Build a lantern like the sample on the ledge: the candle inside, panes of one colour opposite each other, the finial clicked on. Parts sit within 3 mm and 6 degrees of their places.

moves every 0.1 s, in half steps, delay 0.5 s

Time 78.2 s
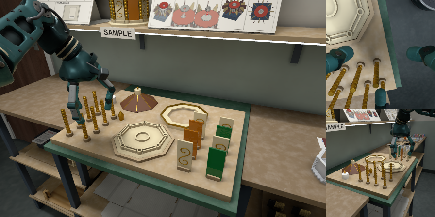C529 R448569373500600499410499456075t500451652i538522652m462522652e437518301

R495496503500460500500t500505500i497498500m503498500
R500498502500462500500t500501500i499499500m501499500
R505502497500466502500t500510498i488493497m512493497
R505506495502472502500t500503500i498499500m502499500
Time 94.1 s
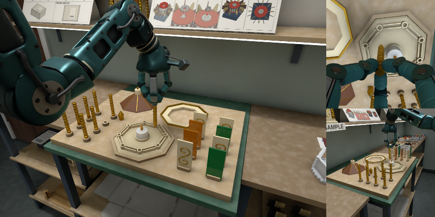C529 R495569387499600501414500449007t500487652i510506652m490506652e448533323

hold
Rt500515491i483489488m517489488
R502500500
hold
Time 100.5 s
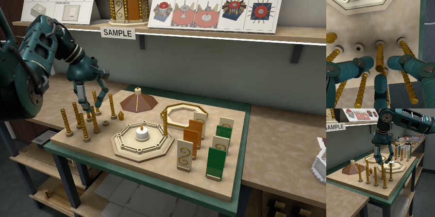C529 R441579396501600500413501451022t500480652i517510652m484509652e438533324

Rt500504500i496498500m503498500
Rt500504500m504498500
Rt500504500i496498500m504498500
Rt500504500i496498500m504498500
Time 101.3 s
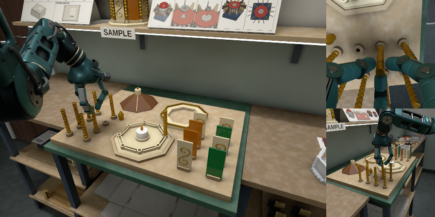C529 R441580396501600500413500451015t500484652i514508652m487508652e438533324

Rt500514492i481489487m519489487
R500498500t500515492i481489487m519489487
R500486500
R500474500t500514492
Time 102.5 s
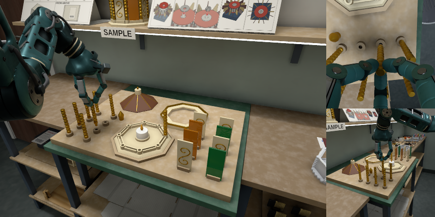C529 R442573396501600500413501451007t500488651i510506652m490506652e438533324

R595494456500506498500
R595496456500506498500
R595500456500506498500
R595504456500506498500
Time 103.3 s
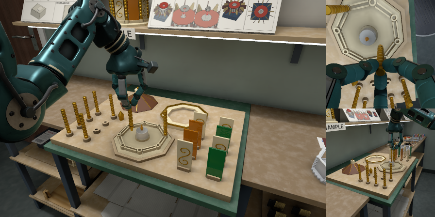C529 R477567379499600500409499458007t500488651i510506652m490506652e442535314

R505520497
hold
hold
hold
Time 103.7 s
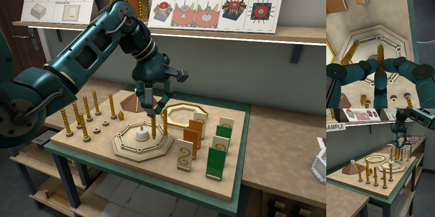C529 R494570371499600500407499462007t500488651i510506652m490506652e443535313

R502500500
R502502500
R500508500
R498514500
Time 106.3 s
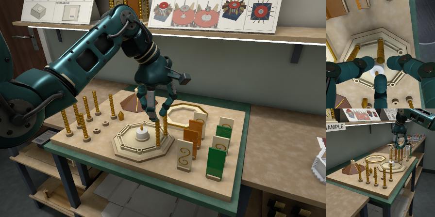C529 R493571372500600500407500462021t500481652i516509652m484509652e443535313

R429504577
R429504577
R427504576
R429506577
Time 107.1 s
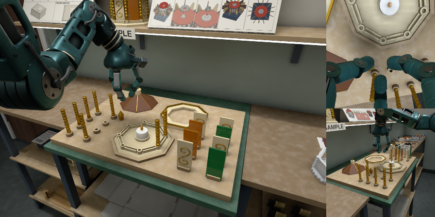C529 R466570402501600500407500462022t500481652i517510652m483510652e443532331

R488532512
R495534503
R500524500
R500512500
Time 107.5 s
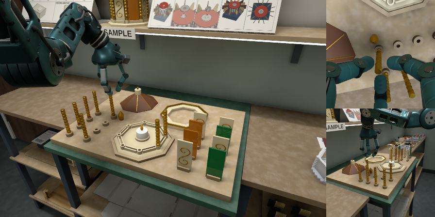C529 R453573417501600499407500462022t500481652i517510652m483510652e440527344

R500502500
hold
hold
hold
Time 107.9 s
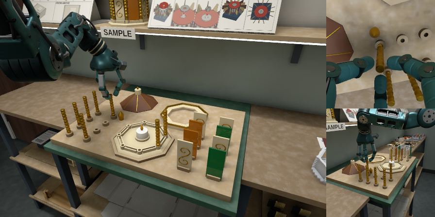C529 R450579419500600500407500462022t500481652i517510652m483510652e438526347

R502500500
Rt500504500i496498500m503498500
hold
Rt500504500i496498500m504498500
Rt500504500i496498500m504498500
Rt500504500i496498500m504498500
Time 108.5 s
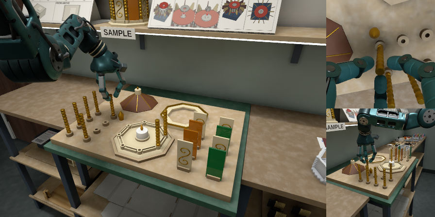C529 R450580419500600500407500462022t500481652i517510652m483510652e438526347

Rt500504500i496498500m504498500
Rt500501499i499499499m501499499
Rt500506496i491495494m508495495
Rt500512493i484491489m516491490
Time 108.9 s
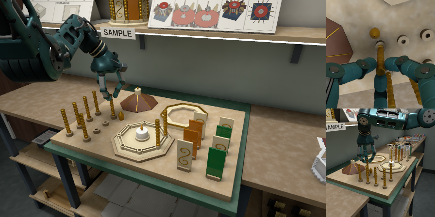C529 R451580419500600500407500462014t500485652i513507652m486508652e438526347

Rt500516492i480489487m519489488
R500490500t500515492
R500478500
R502466498
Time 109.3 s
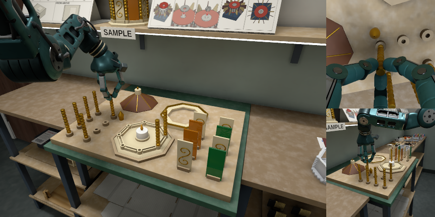C529 R451580419500600500407500462010t500487652i511506653m488507652e438526347

R505460495500502502500
R521458485
R541458473497500504500
R566470461
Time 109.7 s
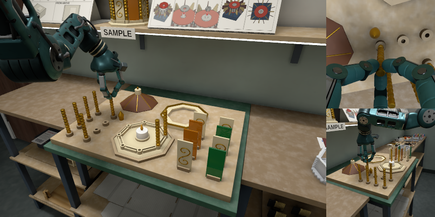C529 R451579419500600500407500462007t500489651i510506651m489506651e438526347

R585484456
R595494456
R597500456500500498500
R597504456
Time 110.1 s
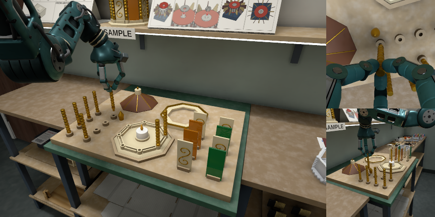C529 R453570417499600500407499463007t500489651i510506651m489506651e439526347

R595506456
R588510461501500496500
R575516467
R551522479
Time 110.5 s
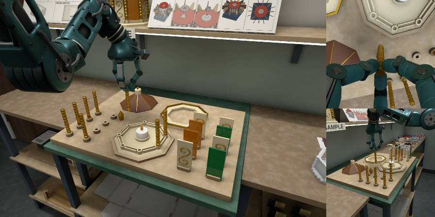C529 R471567408498600499407498463007t500489651i510506651m489506651e445528341

R526526488
R509522496
hold
hold
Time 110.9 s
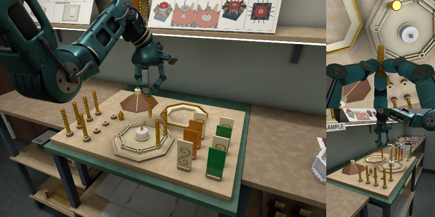C529 R490569400499600500407499463007t500489651i510506651m489506651e450530335

hold
hold
R502502502
R502506502
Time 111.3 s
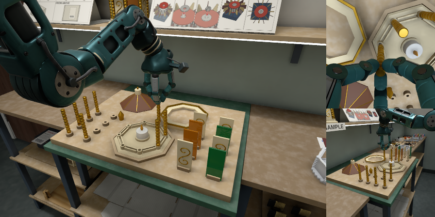C529 R495574397500600499407500463007t500489651i510506651m489506651e452531333

R500512500
R500518500
R500518500
R500512500
hold
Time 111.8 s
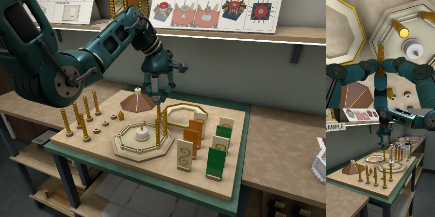C529 R495574397500600500407500463007t500489651i510506651m489506651e452531333

hold
Rt500511495i486492492m514492492
R500498500t500504498i495497497m505497497
Rt500499500i501500500m499500500
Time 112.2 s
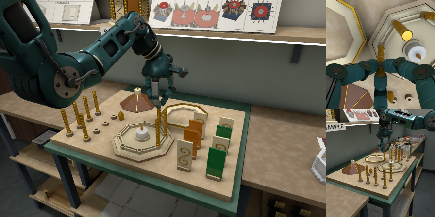C529 R495577397500600499407500463007t500489651i510506651m489506651e452531332

Rt500499500
Rt500498500i501501500m499501500
Rt500498500i502501500m498501500
Rt500498499
Rt500501500i500500499m500500499
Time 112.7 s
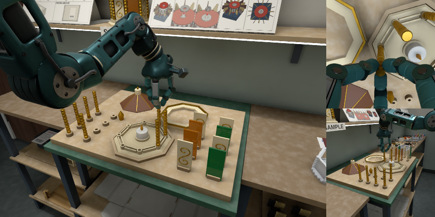C529 R495577397500600500407500463008t500488652i510506652m489507652e451531332

R500490502t500496500i503502500m497502500
R500474500i504502501
R492466499i504502501m497502501
R479468494502498500500t500498501
R453478490500496500500
R426486483500496500500
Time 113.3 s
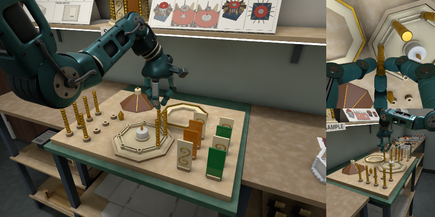C529 R495577397500600500407500463014t500485652i513507652m486508652e451531332

R404494479500494500500
R396500477500494500500
R392502477500494502500
R392504477500494502500
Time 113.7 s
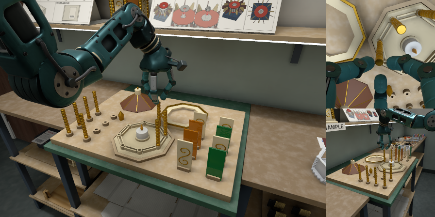C529 R494571397500600500407500462021t500481652i516509652m484510652e451531332

R392506477498494502500
R392508477498494502500
R396510477500494502500
R402514478500494502500
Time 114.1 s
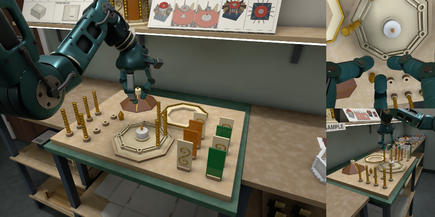C529 R476569393501600501409501459022t500480653i517510652m483510652e444533325

R422520482500494502500
R451526489
R476534496
R492538499
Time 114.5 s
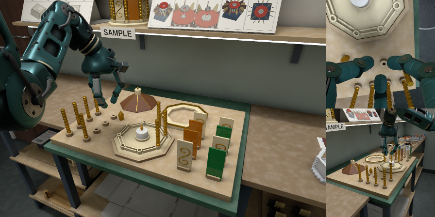C529 R453570388501600500411501455022t500480653i517510652m483510652e440534318

R498530500
hold
R500502500500498500500
hold
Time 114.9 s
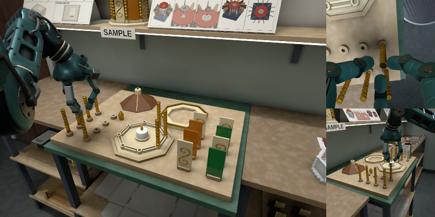C529 R437574385501600500413501451022t500480653i517510652m483510652e439534315

hold
hold
Rt500501500
Rt500506500i496497500m504498500
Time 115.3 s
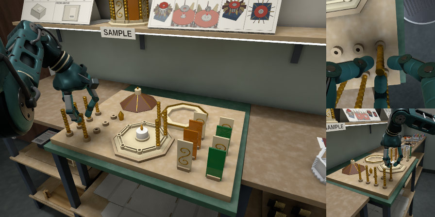C529 R436580385500600500413500451022t500480653i517510652m483510652e439535314

hold
Rt500506500i496497500m504498500
R500500502t500506500i495497500m504498500
Rt500506500i495497500m504498500
Rt500502499i499499499m501499499
Rt500507495i491495494m509495494
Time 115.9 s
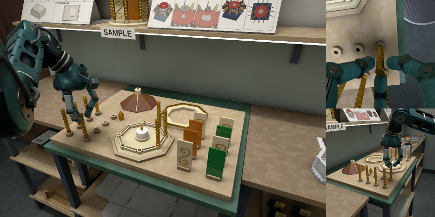C529 R436580385500600500413500451018t500484653i515509653m485509652e439535314

Rt500513492i484491489m516491489
Rt500516491i480488487m520488487
Rm519489488
R500490500
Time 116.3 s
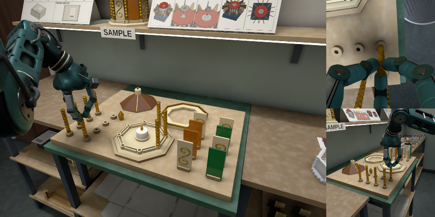C529 R436580385500600500413500451010t500489654i512507654m488507653e439535314

R500478500
R502468498
R507464497
R522468492
R542476483
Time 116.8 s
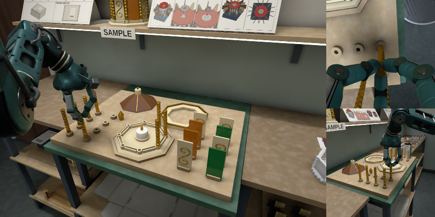C529 R436580385500600500413500451007t500490652i510506652m489506651e439535314

R566484471
R586488465
R596490460
R601492457
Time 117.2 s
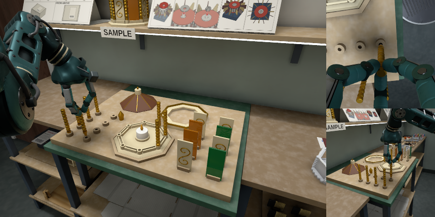C529 R436574384500600500413500451007t500490652i510506652m489506651e439535315

R601496459
R598498461
R590502463
R577506467
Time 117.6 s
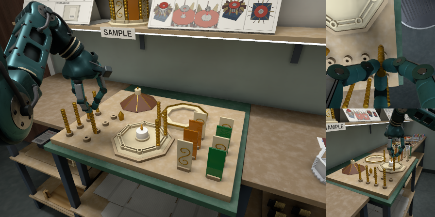C529 R449570379500600500413500451007t500490652i510506652m489506651e441535309

R553516477
R528524489
R511522496
hold
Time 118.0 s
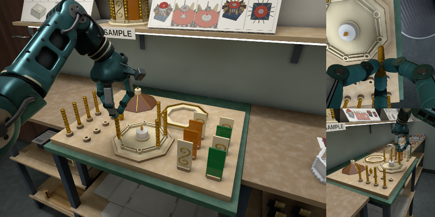C529 R470569371499600500413499451007t500490652i510506652m489506651e439534302

hold
hold
R502502500
hold
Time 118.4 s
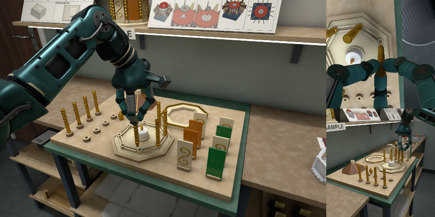C529 R481572366499600500413500451007t500490652i510506652m489506651e437534301

R502508498
R500512500
R500518500
R500518500
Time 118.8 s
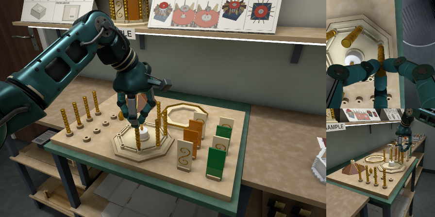C529 R482573365500600500413500451007t500490652i510506652m489506651e436534301

R500512498
hold
R500502500
hold
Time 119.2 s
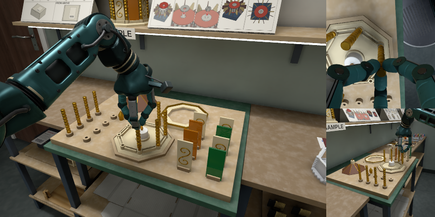C529 R482575365500600500413500451007t500490652i510506652m489506651e436534301

Rt500511494i485492491m515492492
R500500500t500504498i495497497m505497497
Rt500499500i501500500m499500500
R500500500t500499500
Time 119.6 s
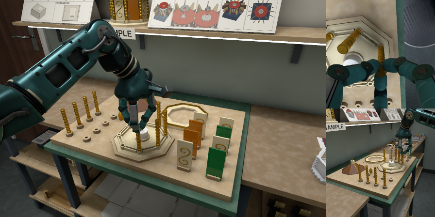C529 R482577365500600500413500451007t500490652i510506652m489506651e436534300

Rt500498500i501501500m499501500
Rt500498500i502501500m498501500
Rt500497500i503502500m497502500
hold
Ri499500500m501500500
R500490500t500495500i502501500m498501500
R500476500
R495468505i503502500
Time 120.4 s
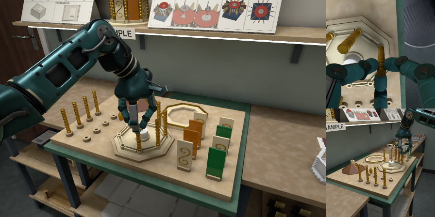C529 R482577365500600500413500451012t500487652i513507652m487508652e436534300

R489468514
R474476532
R458486551
R445494569
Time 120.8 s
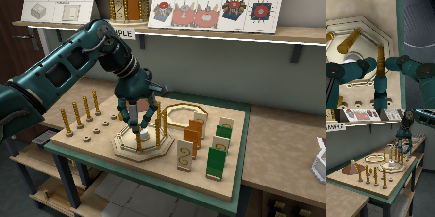C529 R482577365500600500413500451017t500484652i514508652m485509652e436534300

R437498578
R435500582
R433500581
R432500583
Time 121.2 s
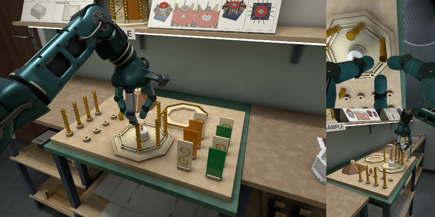C529 R480570368500600500413501451023t500480652i517510652m483510652e438534303

R434502584
R435502582
R435504582
R435504582
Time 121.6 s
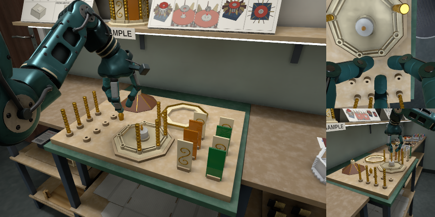C529 R467570384501600500413501451023t500480652i517510652m483510652e441535314

R433506581
R435508578
R443510571
R456516555
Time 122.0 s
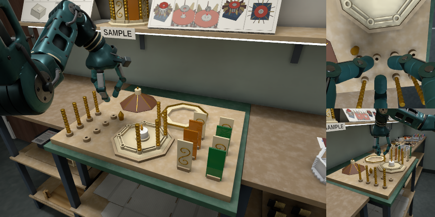C529 R454570401501600500413500451023t500480652i517510652m483510652e440532330

R474524534
R487530516
R495534505
R500526500
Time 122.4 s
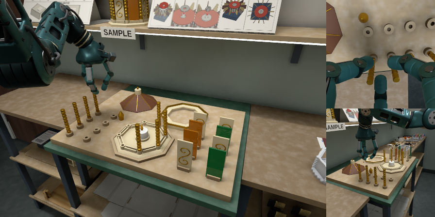C529 R440572418501600499413500451023t500480652i517510652m483510652e435526346

hold
hold
R500500500
hold
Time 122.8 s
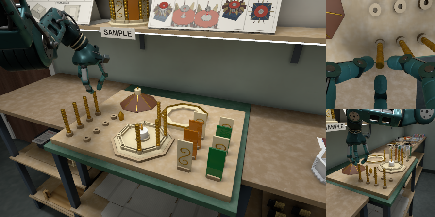C529 R433576426500600500413500451023t500480652i517510652m483510652e431522353

hold
R502500502
Rt500505500i496498500m503498500
hold
Rt500505500i496498500
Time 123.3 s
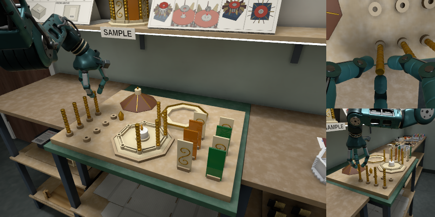C529 R433580426500600500413500451023t500480652i517510652m483510652e431522353

Rt500505500i496498500m503498500
Rt500505500i496498500m503498500
Rt500505500i496498500m503498501
Rt500500499i499500500m501499501
Rt500506496i492495495m507496495
